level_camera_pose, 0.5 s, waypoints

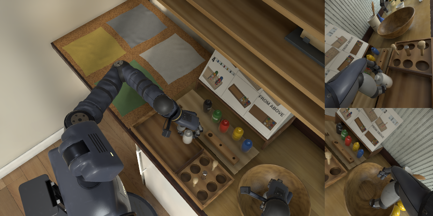R 370 1129 292, 0 100 0, 56 0 83, 69, tips 15 5 124, 24 89 125, 6 89 126, -10 40 66, -21 39 59. L 107 1185 564, 0 100 0, -100 0 8, 35, tips 16 -21 124, 24 -71 125, 7 -71 125, -10 -43 56, -22 -42 50. Base. Camera 1332, 0 87 50, 100 0 0
R593782323500600500556500583069t500500500i500500500m500500500r500500500l500500500 L527796391500600500400500508035t500500500i500500500m500500500r500500500l500500500 B500500500

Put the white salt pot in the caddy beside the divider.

R592782323500600500556500583070i500499500r500500499 L525799356500600500400500508020t502482496i499508498m500508498l501501500
